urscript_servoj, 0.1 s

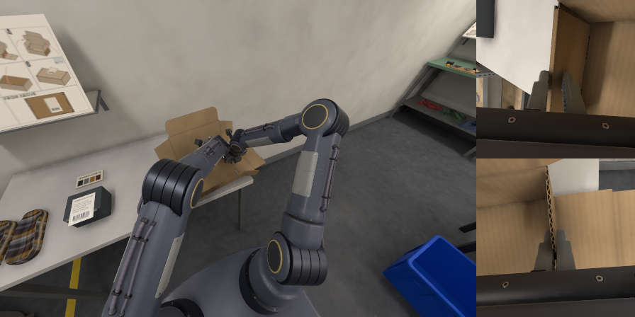R joints 24 38 25 100 -64 32 36, 564 -251 29, 40 4 -91, 7 -100 -1, 2. L joints -53 72 -24 63 -31 83 51, 514 -20 78, 18 67 -72, 8 -74 -67, 16. Torso joints 412. Base. Camera 43 -37 664, 60 -30 -74, -45 -90 0
servoj([0.4261, 0.6692, 0.4430, 1.7506, -1.1124, 0.5566, 0.6369]) # right
rq_move(250) # right
servoj([-0.9289, 1.2523, -0.4208, 1.1042, -0.5481, 1.4453, 0.8864]) # left
rq_move(217) # left
set_torso([0.412])
set_base([0.000, 0.000, 0.0000])

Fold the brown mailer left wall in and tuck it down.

servoj([0.4211, 0.6741, 0.4386, 1.7443, -1.1142, 0.5672, 0.6394]) # right
rq_move(247) # right
servoj([-0.9304, 1.2624, -0.4248, 1.0986, -0.5550, 1.4604, 0.8800]) # left
rq_move(255) # left
set_base([0.000, 0.000, 0.0002])
